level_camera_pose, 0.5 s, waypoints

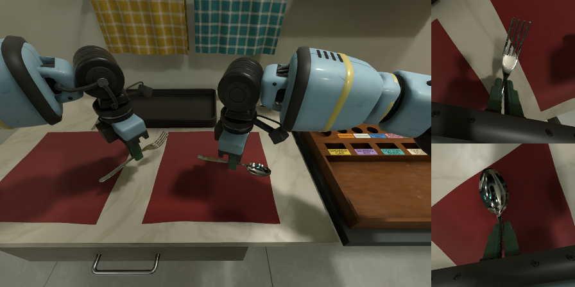R 45 358 291, 0 100 -1, -32 0 -95, 6. L -199 344 310, 0 100 0, 76 0 -65, 6. Base. Head 0 45. Camera 1208, 0 71 71, 100 0 0
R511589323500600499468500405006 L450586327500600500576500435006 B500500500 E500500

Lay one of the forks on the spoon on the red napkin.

R503592315501600500499500400004 L454586319500600499535500406004
